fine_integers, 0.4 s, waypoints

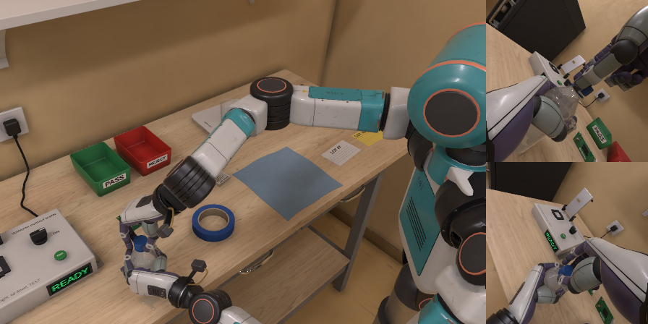R 618 28 150, -1 1 -100, 96 -26 -1, 21, tips 17 37 123, 23 74 123, 2 73 124, -9 31 78, -18 32 70. L 643 -11 86, 43 -90 -2, -90 -43 0, 11, tips 16 -30 119, 20 -63 122, 5 -48 120, -13 -55 118, -28 -86 105. Camera 418 620 866, 0 -78 -63, -100 -5 6
61792,2789,15003,-24898,-18985,-18,2091,1709,3738,12321,2349,7390,12296,238,7269,12421,-856,3133,7785,-1843,3224,7003,64302,-1136,8609,15490,-9746,15200,1051,1638,-3001,11880,2013,-6314,12158,482,-4791,12011,-1258,-5496,11834,-2771,-8599,10492

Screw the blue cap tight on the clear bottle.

61992,2779,14846,-24934,-18993,-32,587,1765,6578,11001,2352,7383,12297,381,5457,11753,-870,3132,7690,-1793,3188,7016,64163,-907,8651,15535,-9736,15327,0,1838,-5197,11150,2053,-5212,11912,424,-4559,11947,-1246,-5391,11801,-2773,-8888,10464
